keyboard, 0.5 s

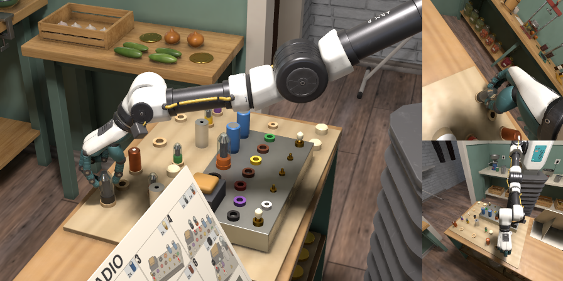R -230 805 1120, 0 100 0, -100 0 -9, 25, tips 15 24 124, 24 64 126, 6 64 125, -10 40 66, -21 39 59. Base. Camera 882, 0 53 85, 100 0 0

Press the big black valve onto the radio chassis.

> d14 r34 w1 q1 x16 thumb 1 3 -1 index 0 -2 -1 middle 0 -2 -1 ring 0 0 -4 little 1 1 -4
